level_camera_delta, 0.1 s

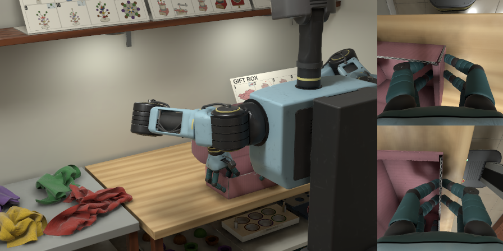R 235 775 1724, -3 100 5, 53 6 -85, 0, tips 18 -4 130, 19 8 130, -19 7 130, -19 -5 130. L 93 791 1678, 16 98 9, -85 19 -49, 14, tips 18 13 127, 19 -17 129, -19 -17 129, -19 12 127. Base. Camera 827, -1 32 95, 100 3 0

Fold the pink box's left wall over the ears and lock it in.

R501504501500500500500t500524484i500463472m500464472r500533476 L497503498504500493486t500488494i500530483m500530483r500473484 B500500500
